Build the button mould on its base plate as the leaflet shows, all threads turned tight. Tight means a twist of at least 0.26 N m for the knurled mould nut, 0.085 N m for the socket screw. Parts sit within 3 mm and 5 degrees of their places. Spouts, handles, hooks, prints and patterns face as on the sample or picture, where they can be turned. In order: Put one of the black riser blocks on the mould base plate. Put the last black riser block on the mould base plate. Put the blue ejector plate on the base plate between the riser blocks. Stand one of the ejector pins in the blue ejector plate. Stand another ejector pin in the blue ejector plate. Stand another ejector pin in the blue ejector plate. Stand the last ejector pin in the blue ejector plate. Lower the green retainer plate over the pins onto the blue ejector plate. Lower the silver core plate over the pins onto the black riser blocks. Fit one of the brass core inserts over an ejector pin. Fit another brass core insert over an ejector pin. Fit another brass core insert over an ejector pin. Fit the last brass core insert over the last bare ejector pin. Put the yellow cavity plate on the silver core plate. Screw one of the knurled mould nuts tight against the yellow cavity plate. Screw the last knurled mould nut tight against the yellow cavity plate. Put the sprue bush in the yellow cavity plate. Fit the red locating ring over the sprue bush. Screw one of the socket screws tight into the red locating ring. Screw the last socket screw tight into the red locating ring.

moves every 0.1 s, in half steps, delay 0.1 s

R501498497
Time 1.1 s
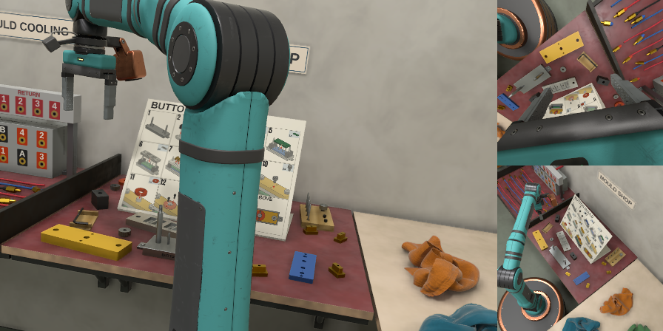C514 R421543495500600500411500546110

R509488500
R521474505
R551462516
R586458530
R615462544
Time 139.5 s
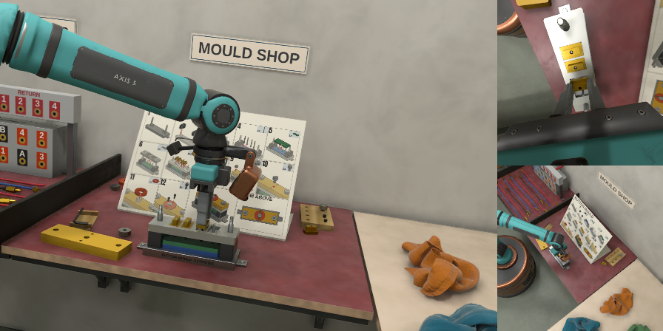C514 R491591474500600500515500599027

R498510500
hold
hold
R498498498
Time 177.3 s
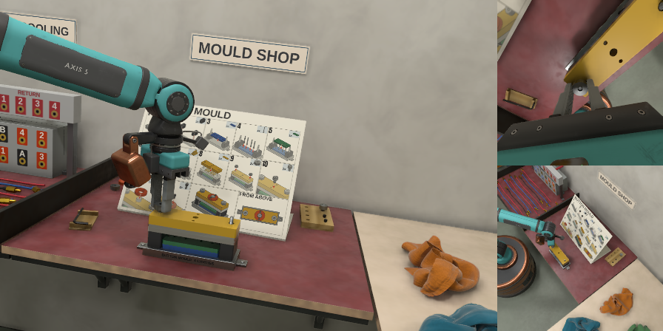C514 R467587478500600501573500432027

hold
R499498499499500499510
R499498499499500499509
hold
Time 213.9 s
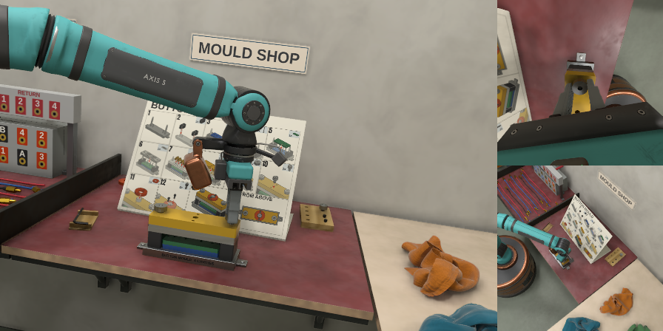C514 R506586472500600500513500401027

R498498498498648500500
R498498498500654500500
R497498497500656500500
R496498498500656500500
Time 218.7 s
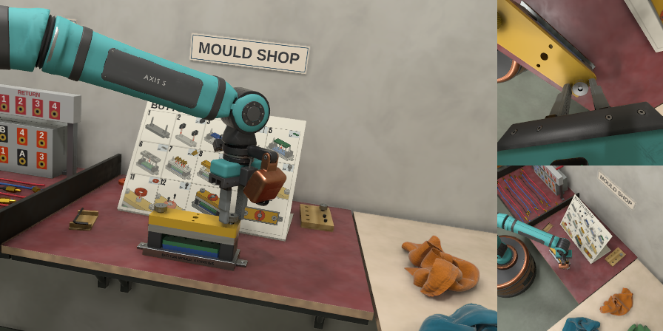C514 R506587472500600500563500578035

R497496499500344500500
R498496499500344500500
R498496500502344500500
R498496500502342500500
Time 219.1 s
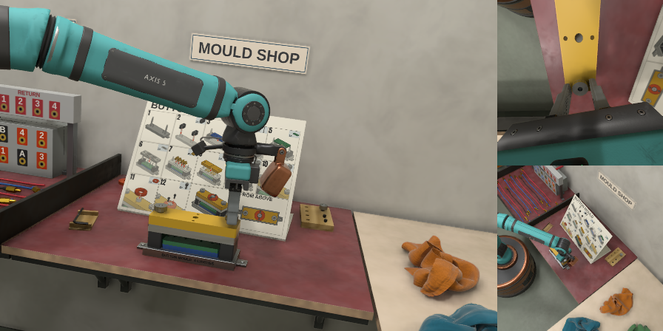C514 R506587472500600499485501599035

R498498499502342501500
R498498499500342500500
R499498499500342500500
R497496499500342500500
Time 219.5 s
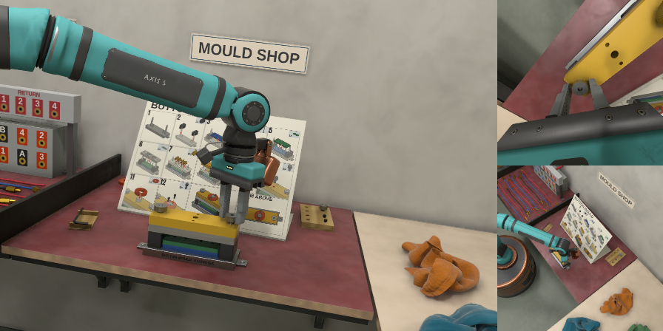C514 R506587472500600500417500555035

R497496499500342500500
R496496499500342500500
R498496500500342500500
R498498500500342500500
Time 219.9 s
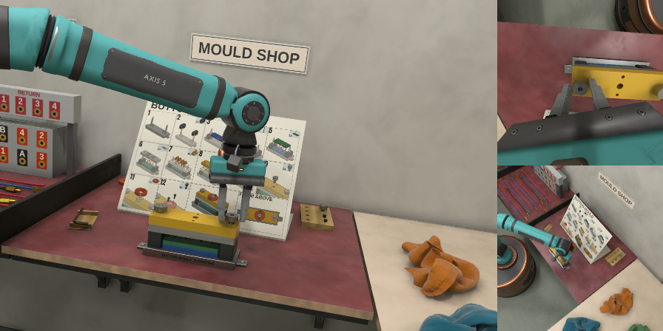C514 R506587472500600500406500465035

R498498499500344500500
R498498499500344500500
R497496500500344500500
R497496499500350500500
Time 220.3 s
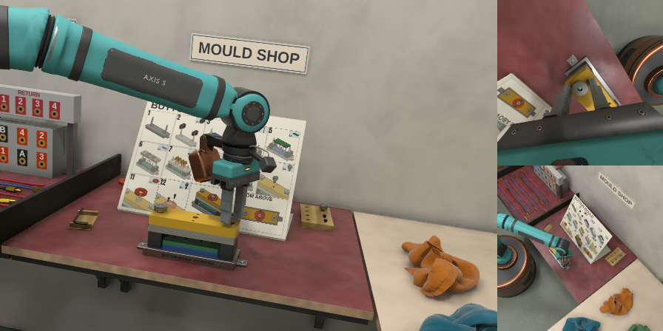C514 R506587472500600500453500412035

R498496499500388500500
hold
R498496500500472500500
hold
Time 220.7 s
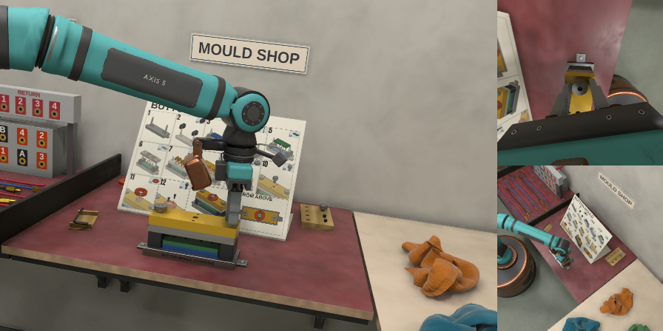C514 R506587472500600500519500402035

hold
R496498499
R496498499500500500465
hold
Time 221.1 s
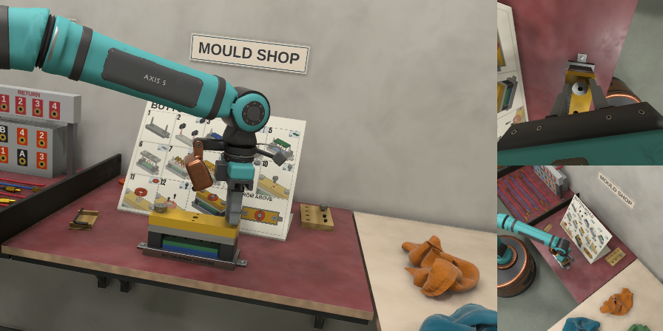C514 R506587472500600500521500402035

hold
hold
R498496500500506500500
R498498500500546500500
R498498500500592500500
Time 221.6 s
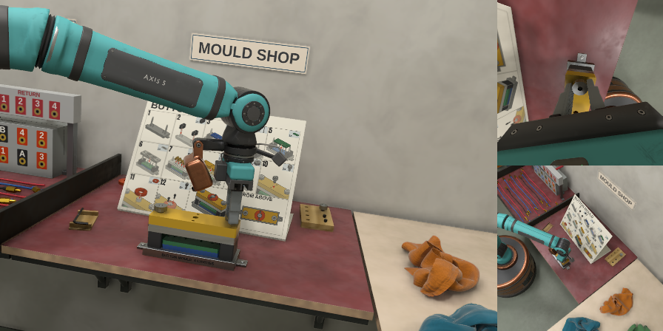C514 R506587472500600500520500402027

R498498500500630500500
R498498498500648500500
R498498498500654500500
R497498499500656500500
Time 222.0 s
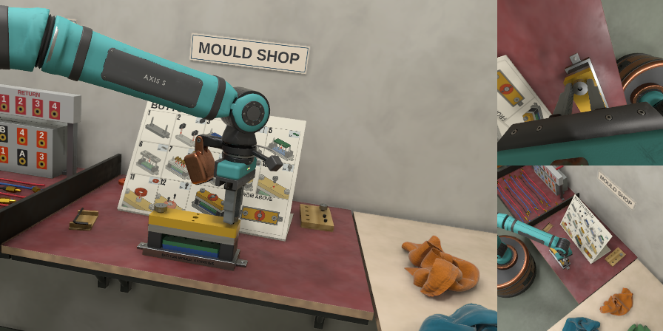C514 R506587472500600500457500410027

R497498499500656500500
R497498500500656500500
R498498499500658500500
R496498498500658500500
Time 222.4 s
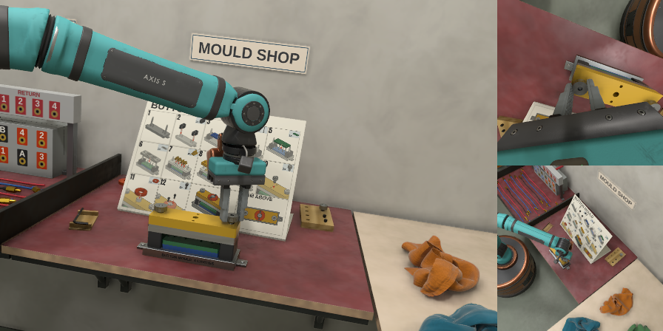C514 R506587472500600500405500470027

R496498497500658500500
R498498498500658500500
R498498498500658500500
R497498499500658500500
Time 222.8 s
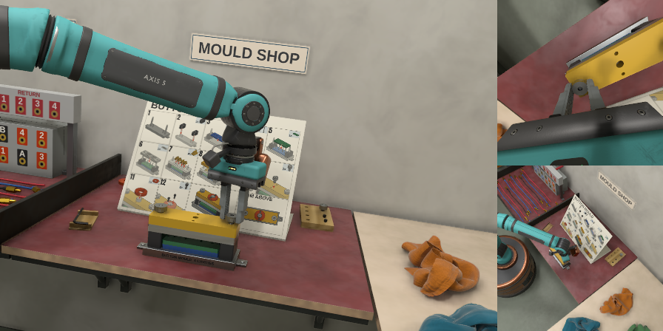C514 R506587472500600500414500551027

R496498498500658500500
R496498499500658500500
R497498498500658500500
R496498499500658500500
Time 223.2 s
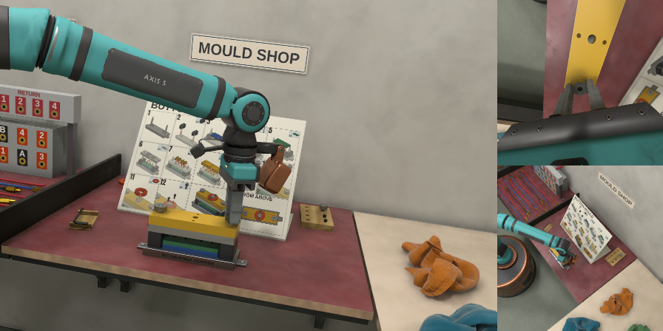C514 R506587472500600500490500600027

R496498500500658500500
R496498498500658500500
R497498499500658500500
R497498499500658500500
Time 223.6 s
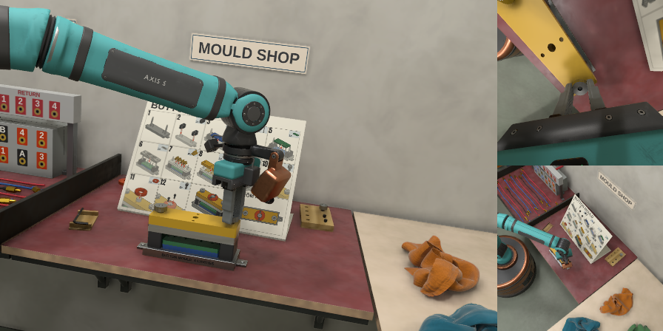C514 R506587472500600500567500574027

R497498500500656500500
R497498500500656500500
R498498499500658500500
R498498500500658500500
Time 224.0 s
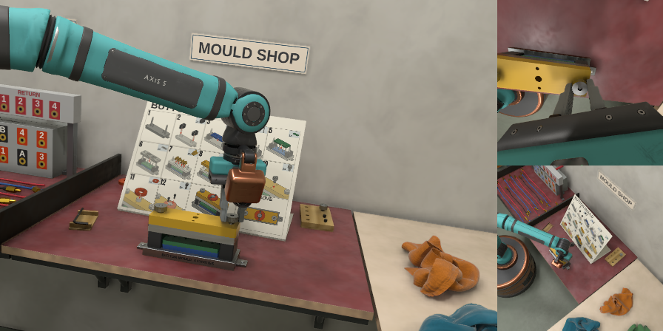C514 R506587472500600500599500511027

R498498500500658500500
R498498498500650500500
R497498499500612500500
hold
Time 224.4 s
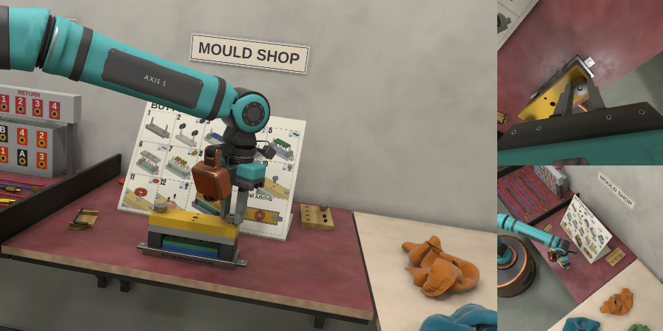C514 R506587472500600500576500435027

hold
R497498500500510500500
hold
hold
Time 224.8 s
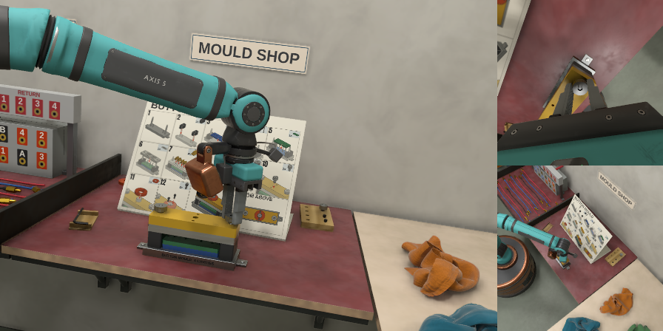C514 R506587472500600500562500421027

hold
R498498499500500500510
R498498499500500500509
hold
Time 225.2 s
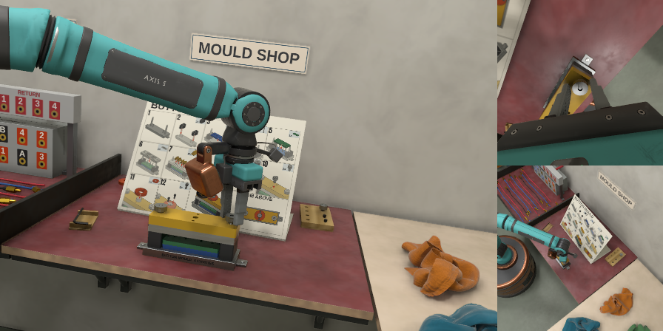C514 R506587472500600500561500421037

hold
R496496499500492500500
R497496500500454500500
R497496500500408500500
R498496499501370498500
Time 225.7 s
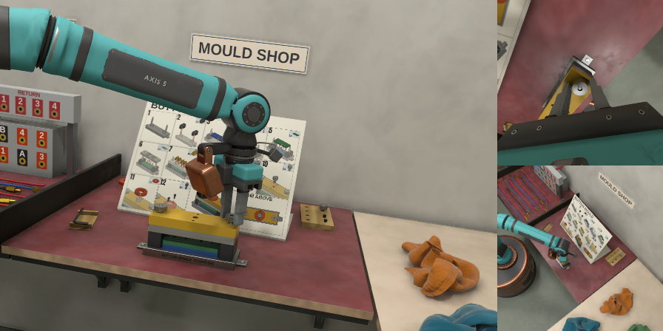C514 R506587472500600500565500424036

R499496499501352499500
R497496499499346498500
R497496499499344498500
R498498500500342498500
